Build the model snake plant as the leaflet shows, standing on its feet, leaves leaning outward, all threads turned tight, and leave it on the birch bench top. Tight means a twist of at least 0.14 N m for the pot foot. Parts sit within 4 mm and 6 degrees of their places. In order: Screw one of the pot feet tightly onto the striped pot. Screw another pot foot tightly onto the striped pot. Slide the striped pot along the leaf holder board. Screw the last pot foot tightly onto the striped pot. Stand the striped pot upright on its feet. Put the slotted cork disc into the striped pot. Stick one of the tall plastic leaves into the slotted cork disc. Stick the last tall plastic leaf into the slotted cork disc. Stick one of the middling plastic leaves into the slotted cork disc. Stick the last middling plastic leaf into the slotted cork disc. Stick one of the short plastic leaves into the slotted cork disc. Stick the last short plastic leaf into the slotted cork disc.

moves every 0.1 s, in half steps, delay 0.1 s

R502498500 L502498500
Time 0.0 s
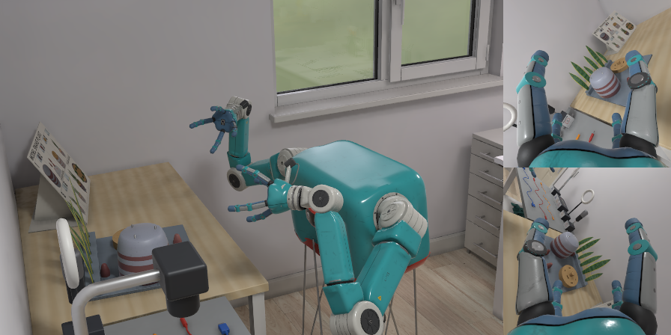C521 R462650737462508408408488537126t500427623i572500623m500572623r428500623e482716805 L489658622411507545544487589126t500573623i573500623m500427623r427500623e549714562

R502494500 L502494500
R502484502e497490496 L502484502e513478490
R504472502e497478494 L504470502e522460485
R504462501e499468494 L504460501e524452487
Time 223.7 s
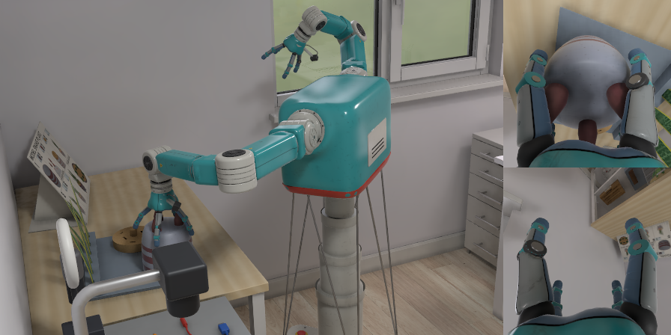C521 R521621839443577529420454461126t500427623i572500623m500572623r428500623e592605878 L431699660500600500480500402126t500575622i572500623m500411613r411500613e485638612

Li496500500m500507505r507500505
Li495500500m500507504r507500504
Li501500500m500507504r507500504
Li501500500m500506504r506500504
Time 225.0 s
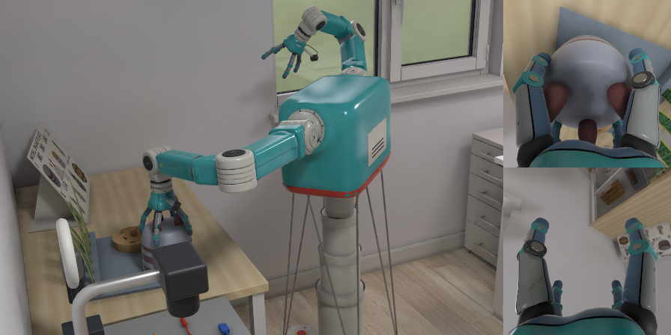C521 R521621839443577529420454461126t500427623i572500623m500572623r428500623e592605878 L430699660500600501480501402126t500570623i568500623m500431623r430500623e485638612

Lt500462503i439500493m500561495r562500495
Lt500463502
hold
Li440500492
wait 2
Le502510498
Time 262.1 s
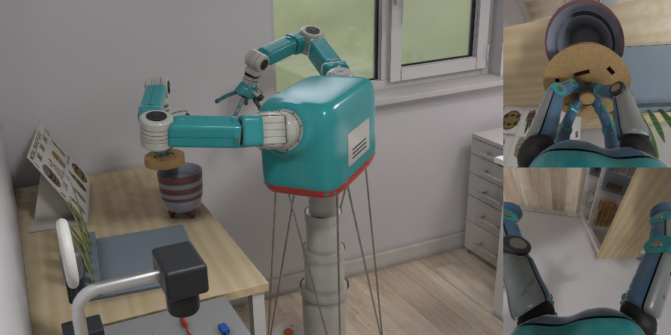C521 R481666837465593510409464520126t500406607i594500609m500595609r405500609e553608880 L422672749500600500584500445014t500513622i514500622m500486622r486500622e428630678

L507510511
hold
hold
hold
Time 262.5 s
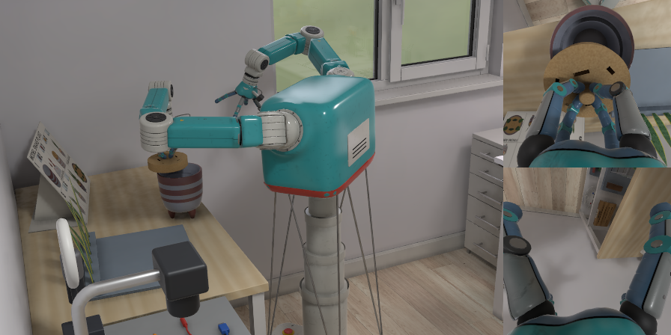C521 R481666837465593510409464520126t500406607i594500609m500595609r405500609e553608880 L422674751500600500583500445014t500513622i514500622m500486622r486500622e428631679

L516498498
L532502500
L538502499i460499460r540499459
L536504499i460499460r540499459
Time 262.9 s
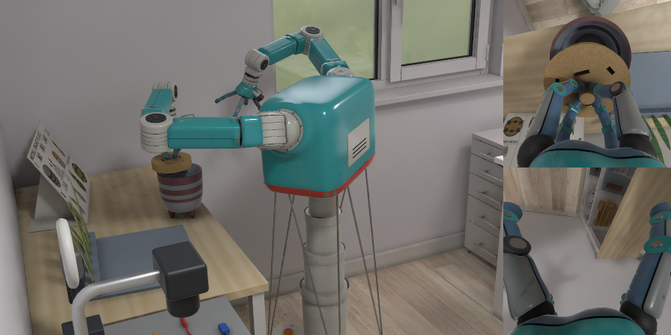C521 R481666837465593510409464520126t500406607i594500609m500595609r405500609e553608880 L428675751500600500583500445014t500513622i514500622m500486622r486500622e428632679

L528508500i460499461m500541459r540499459
L518512500i460499461r540499459
L508506499i460499461r540499460
L504500499i460499461r540499460
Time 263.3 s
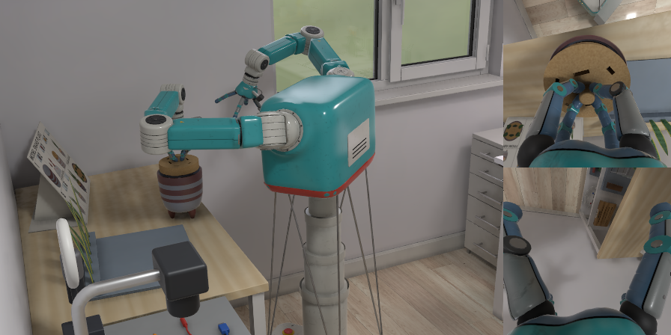C521 R481666837465593510409464520126t500406607i594500609m500595609r405500609e553608880 L432677751500600500583500445014t500513622i514500622m500486622r486500622e428633679

Li460499461r540499460
Li460499461r540499460
Li460499461r540499460
L500502500i460498461r540498460
L500506500i460498461r540498460
L502508500t500469474i460498461r540498460
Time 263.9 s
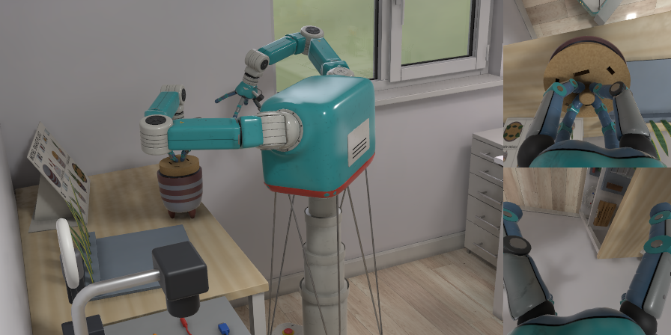C521 R481666837465593510409464520126t500406607i594500609m500595609r405500609e553608880 L432678751500600500583500445014t500513622i514500622m500486622r486500622e428634679

L502506500i460498461r540498460
L502508500i460498461r540498459
L502510500i460498462r540498459
L502494500i461498462r541498459
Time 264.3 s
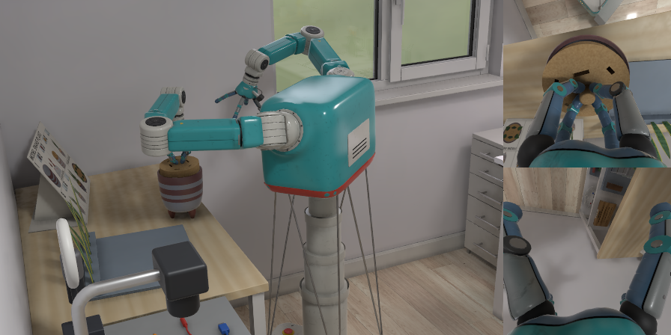C521 R481666837465593510409464520126t500406607i594500609m500595609r405500609e553608880 L432680751500600500583500445014t500513622i513500621m500486622r486500622e428635679

Li461498463r541498459
Li461498463r541498459
Li461498463r541498459
Li461498463r541498459
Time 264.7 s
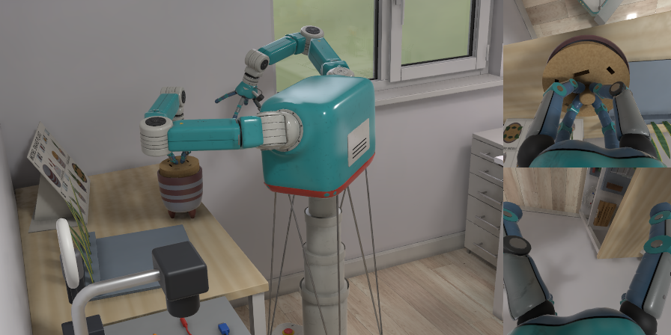C521 R481666837465593510409464520126t500406607i594500609m500595609r405500609e553608880 L432679751500600500583500445014t500513622i514500622m500486622r486500622e428634679

Li461498463r541498459
L500496498i461498463r541498459
L492482497i461498463r541498459
L483470494500502500500i461498463r541498459
L473474492i461498463r540498459
L473484492i461498463r541498459
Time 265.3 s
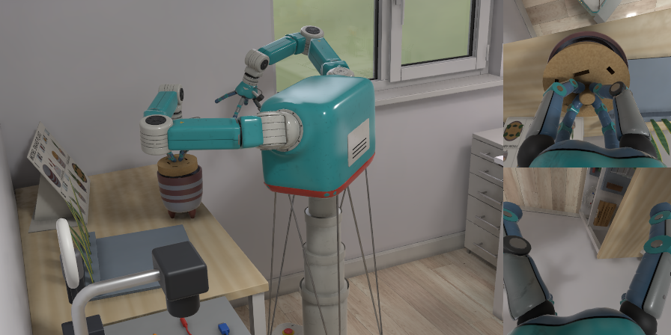C521 R481666837465593510409464520126t500406607i594500609m500595609r405500609e553608880 L429675750500600500583500444014t500513622i514500622m500486622r486500622e428632678

L482490496i461498463r541498459
Li461498463r541498459
Li461498463m500541458r541498459
Li461498463r541498459
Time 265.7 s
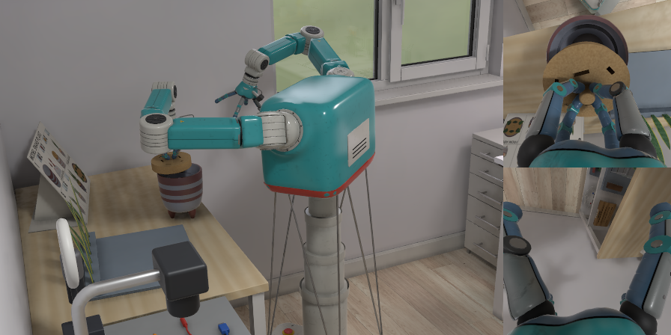C521 R481666837465593510409464520126t500406607i594500609m500595609r405500609e553608880 L426674750500600500583500444014t500513622i514500622m500486622r486500622e428632678

L502498498t500469473i461498463r541498459
Li461498463r541498459
Li461498463r541498458
Li461498463r541498459
L508498501i461498463r541498459
L520498503498500502500i461498464r541498459
L528500504496500503500i461498464r541498459
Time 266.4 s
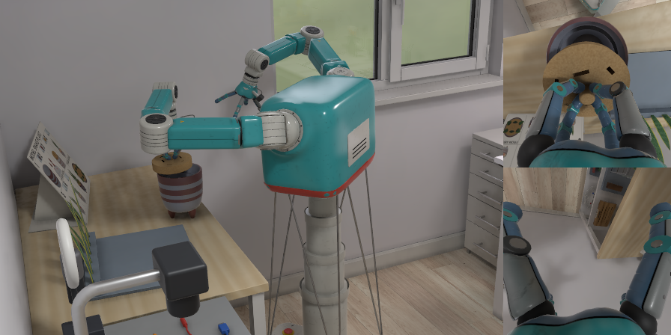C521 R481666837465593510409464520126t500406607i594500609m500595609r405500609e553608880 L427675750500600499583500444014t500513622i514500622m500486622r486500622e428632678

L528500504497500506500i461498464r541498459
L520504503498500504500i461497464r541498459
L514508500i461497464r541498459
L508508499i461497464r541498459
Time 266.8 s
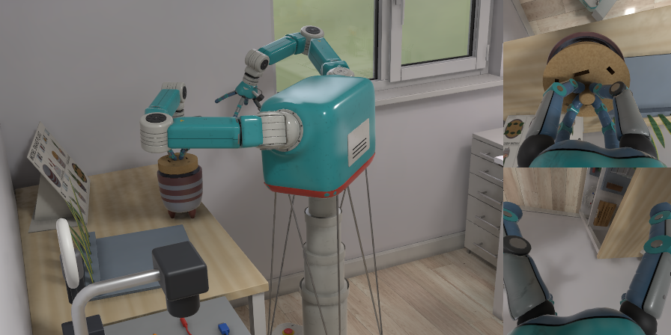C521 R481666837465593510409464520126t500406607i594500609m500595609r405500609e553608880 L432676750497600497583501444014t500513622i514500622m500486622r486500622e428632680

Li461497464r541498459
Li461497464r541498459
Li461497463m500541457r541498458
Li461497463r541498458
L500498500i461497464r541498459
L500504500i461497464r541498459
L502508500i461497464r541498459
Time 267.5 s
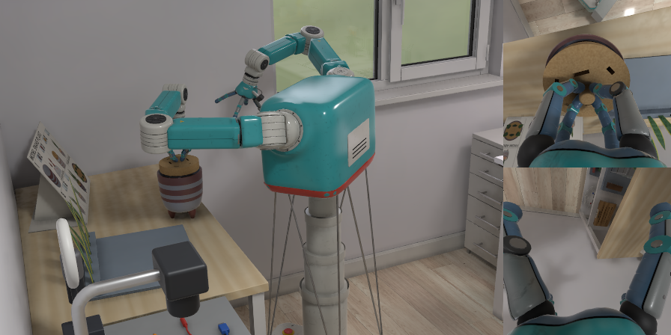C521 R481666837465593510409464520126t500406607i594500609m500595609r405500609e553608880 L432677750497600497583501444014t500513622i514500622m500486622r486500622e428633680

L502506500i461497464r541498458
L502506498i461497464r541497458
L502508498i461497464r541497459
L500508498i461497464r541497459
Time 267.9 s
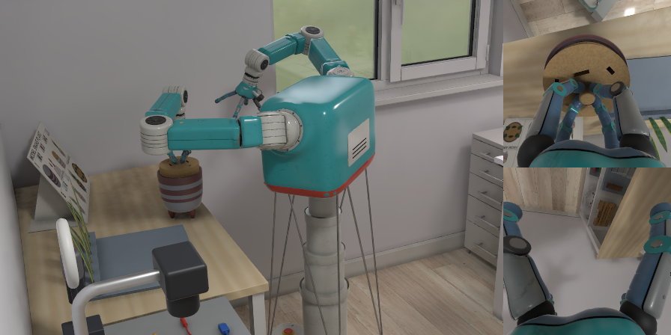C521 R481666837465593510409464520126t500406607i594500609m500595609r405500609e553608880 L432679751497600497583501444014t500513622i514500622m500486622r486500622e428634680

L500506500i461497464r541497459
L502506500i461497464r541497458
L502508498i461497464r541497458
L502508498i461497464r541497458
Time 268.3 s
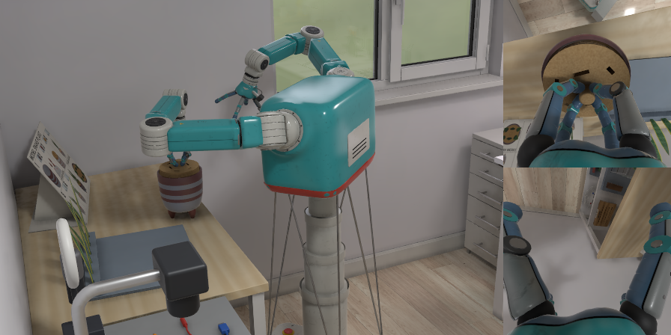C521 R481666837465593510409464520126t500406607i594500609m500595609r405500609e553608880 L432682751497600497583500444014t500513622i514500622m500486622r486500622e428635680

L500506500i461497464r541497458
L502506500i461497464r541497458
L502506498i461497464r541497458
L502508498i461497464r541497458
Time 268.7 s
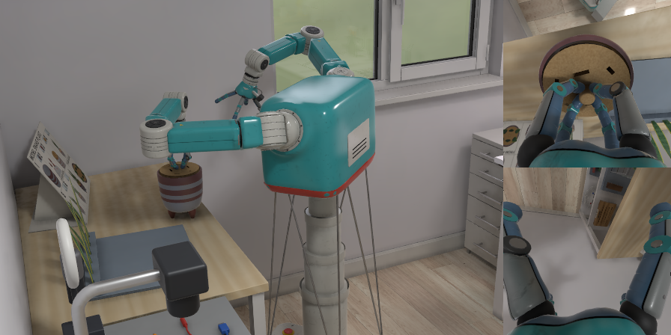C521 R481666837465593510409464520126t500406607i594500609m500595609r405500609e553608880 L432684751497600497583501444014t500513622i514500622m500486622r486500622e428637680

L500508498i461497464m500542456r541497458
L502506500i461497464r541497458
L502506500i461497464r541497458
L502508498i461497464r541497458
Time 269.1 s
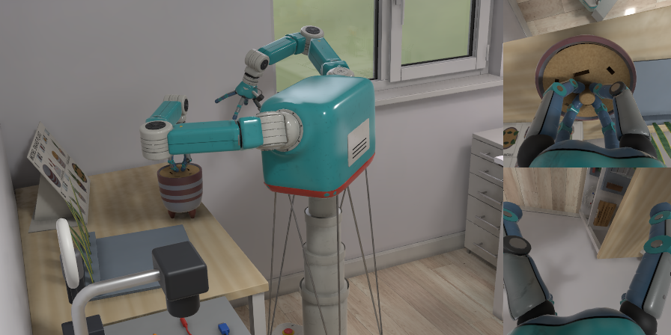C521 R481666837465593510409464520126t500406607i594500609m500595609r405500609e553608880 L432686751497600497583501444014t500513622i514500622m500486622r486500622e428638680

L500508498i461497464r541497458
L502496498t500470474i461497465m500541457r541497458
Li461497465r541497458
L500498500i461497465m500542456r541497458
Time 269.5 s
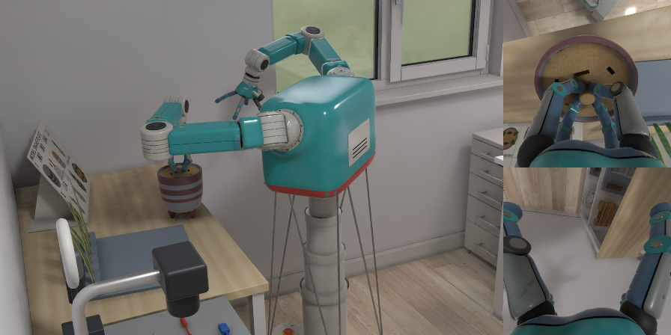C521 R481666837465593510409464520126t500406607i594500609m500595609r405500609e553608880 L432687751497600497583501444014t500513622i514500622m500486622r486500622e428638680

Li461497464r541497458
Li461497465r541497458
Li461497465r541497458
Lt500478485i471498480m500533475r531498476
Lt500494497i492499497m500509496r509499496
Lt500501500i501500500m500499500r499500500
Lt500502500i502500500m500498500r498500500
Lt500503499i503500499m500497499r498500499
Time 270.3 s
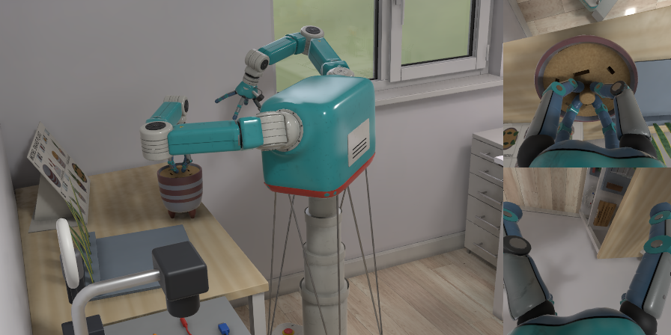C521 R481666837465593510409464520126t500406607i594500609m500595609r405500609e553608880 L432687751497600497583501444019t500516622i516500623m500484623r484500623e428638680

Lt500505500i505500500m500495500r494500500
Lt500508501i508500500m500492500r491500500
Lt500506501i507500501r493500500
Lm500496501r496500500
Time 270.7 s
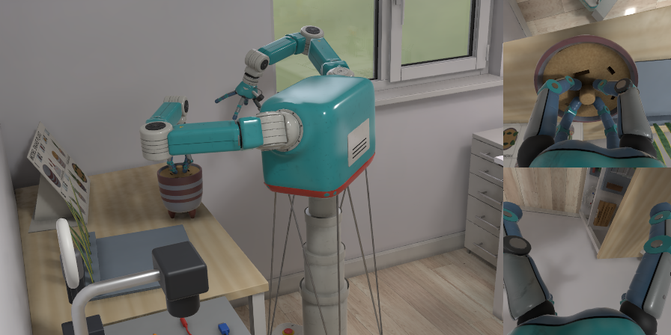C521 R481666837465593510409464520126t500406607i594500609m500595609r405500609e553608880 L432687751497600497583501444033t500523623i523500622m500477622r477500623e428638680

hold
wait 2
L501468496i499500500m500502499r501500500
L495442491t500496499i493500498m500508497r507500498
L476438469500498502500t500490496i485500494m500515493r514500494
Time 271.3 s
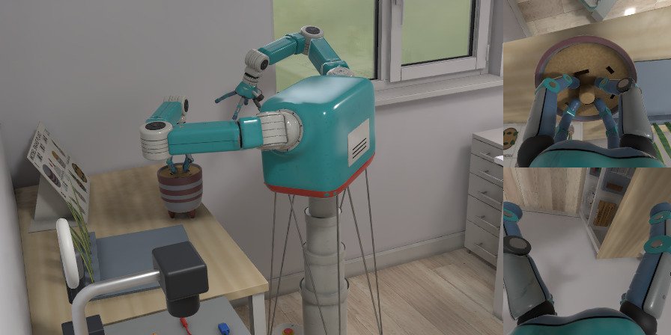C521 R481666837465593510409464520126t500406607i594500609m500595609r405500609e553608880 L431682750497600497583501444034t500524623i524500623m500476623r476500623e428635679

L453448444499498504500t500501500i501500500m500499500r499500500
L433458423499496506500t500503502m500494503
L423466411499496506500m500492504r493500504
L419468409499496506500i504500502r497500502
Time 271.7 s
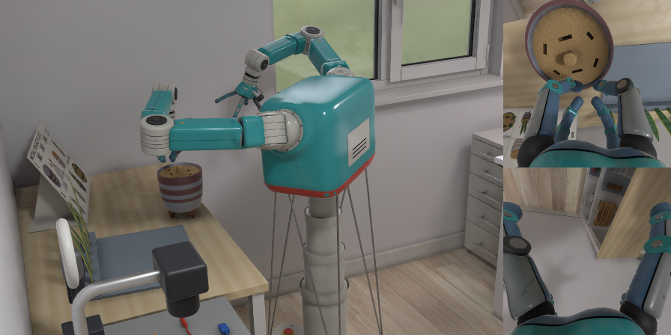C521 R481666837465593510409464520126t500406607i594500609m500595609r405500609e553608880 L419673737494600497584503446030t500522623i521500622m500479622r478500622e431630665

L417468407499498506500
L419468407499498506500
L419468407499496506500
L421470409499496506500e521480464
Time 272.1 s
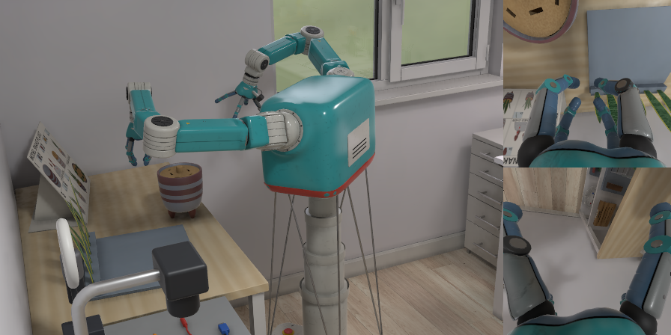C521 R481666837465593510409464520126t500406607i594500609m500595609r405500609e553608880 L401666717491599497585506448032t500523623i524500623m500477623r477500623e436626653

L421470411499496506500
L428470418499498506500
L435474425497498506500
L442476434498496504500
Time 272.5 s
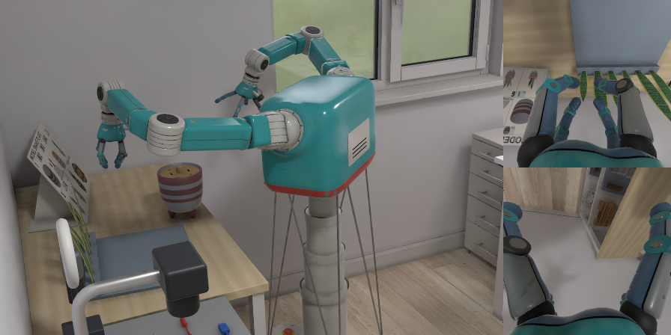C521 R481666837465593510409464520126t500406607i594500609m500595609r405500609e553608880 L384660699487599496586509449032t500523623i524500623m500477623r477500623e439624648

L447480443499498504500
L452492453499498504500
L456502466
L462510479
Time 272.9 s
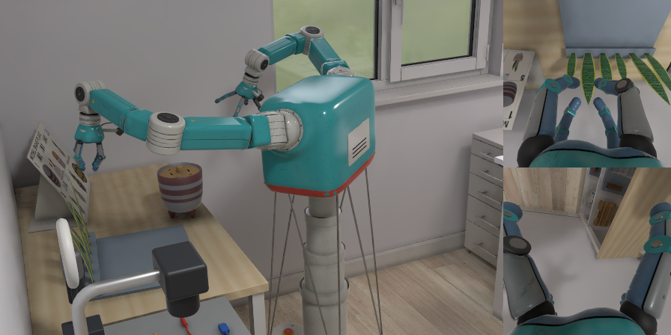C521 R481666837465593510409464520126t500406607i594500609m500595609r405500609e553608880 L372658687485599496587511451033t500523623i524500623m500477623r477500623e438624651

L471514488500500502500
L485508494
hold
hold
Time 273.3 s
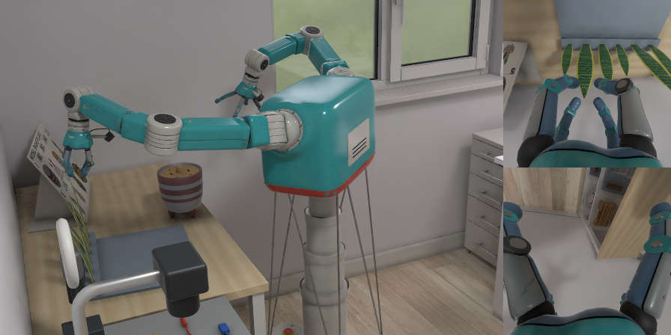C521 R481666837465593510409464520126t500406607i594500609m500595609r405500609e553608880 L367660685485599496587511451033t500523623i524500623m500477623r477500623e437625653

hold
hold
L482506498
L466516498500502498500
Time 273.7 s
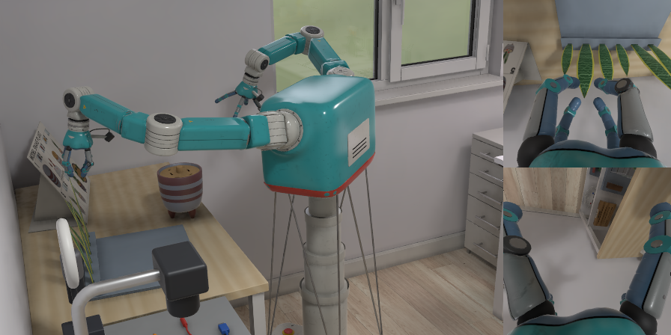C521 R481666837465593510409464520126t500406607i594500609m500595609r405500609e553608880 L366660685484599496586512451033t500523623i524500623m500477623r477500623e436625654

L472528500
L488536500
L500536498500500500500
L506530499
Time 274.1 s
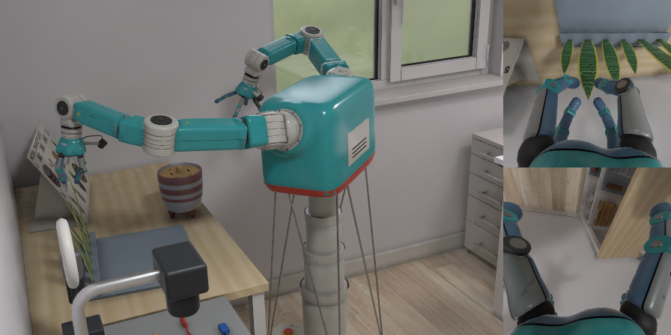C521 R481666837465593510409464520126t500406607i594500609m500595609r405500609e553608880 L361668685485599496586510450033t500523623i524500623m500477623r477500623e434629657

L506524501
L504518501
L504508501
hold
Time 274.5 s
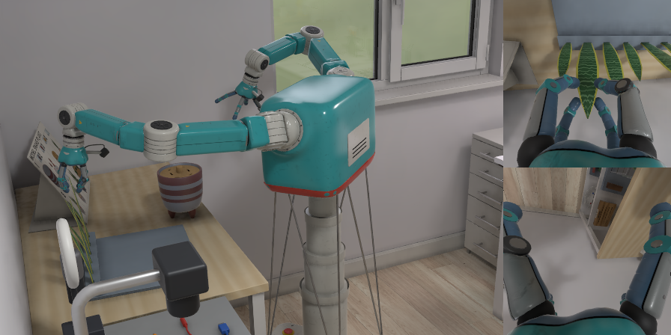C521 R481666837465593510409464520126t500406607i594500609m500595609r405500609e553608880 L362673685485599496586511450033t500523623i524500623m500477623r477500623e434631656

hold
hold
Lt500495500i495500500m500505500r505500500
hold
Lt500494500i494500500m500505500r506500500
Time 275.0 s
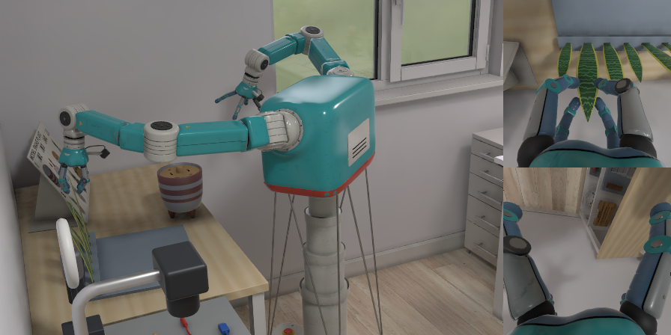C521 R481666837465593510409464520126t500406607i594500609m500595609r405500609e553608880 L362673685485599496586511450028t500521623i522500623m500479623r479500623e434631656

Lt500494500i494500500m500505500r506500500
Lt500495500i494500500m500505500r506500500
Lt500494500i494500500m500506500r506500500
Lt500495500i494500500m500506500r506500500
